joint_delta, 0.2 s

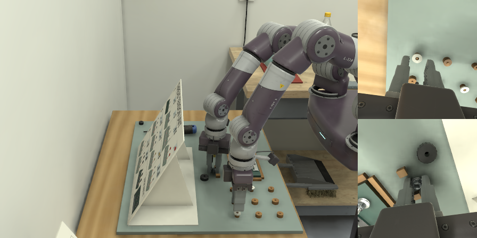R joints -30 47 23 68 0 42 -46, 481 52 27, 0 0 -100, 97 -25 0, 16. L joints 13 25 32 94 0 28 -13, 434 277 59, 1 0 -100, 0 -100 0, 27. Torso joints 699. Base. Camera 604 1219 781, -1 -90 -44, -100 1 0

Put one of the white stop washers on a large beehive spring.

R500494500503500503501497 B500500500
